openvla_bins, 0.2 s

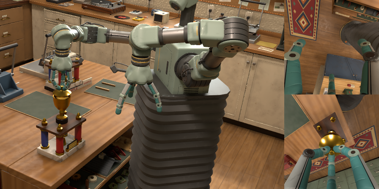R -358 -35 1666, -9 91 41, 4 42 -91, 10, tips 0 -12 146, 12 6 146, -11 6 146. L -20 34 1287, -9 91 42, -27 -42 87, 142, tips 0 82 147, 71 -41 147, -71 -41 147. Base. Camera 1019, 9 -91 -41

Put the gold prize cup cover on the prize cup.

127 132 130 128 128 128 0 128 128 128 128 128 128 128 128 128 128 128 128 128 128 128 255 128 128 128 128 128 128 128 128 128 128 128 128
